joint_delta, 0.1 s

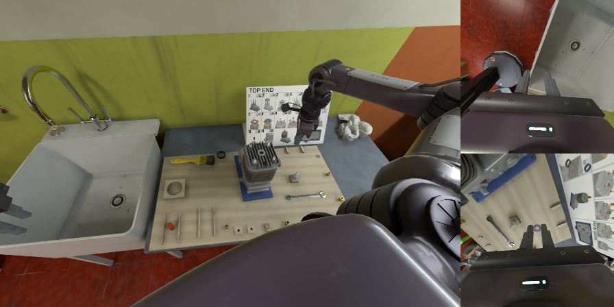R joints 102 80 -114 86 -77 2 49, 423 -518 953, 0 0 -100, 73 -69 0, 16. L joints 132 57 -139 100 -75 19 29, 477 360 1053, 0 0 -100, 99 -13 0, 30. Torso joints 792. Base. Head -28 52. Camera 122 -37 1496, 54 -29 -79, -47 -88 0

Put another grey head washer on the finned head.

R548479512553442505510485 B500500500
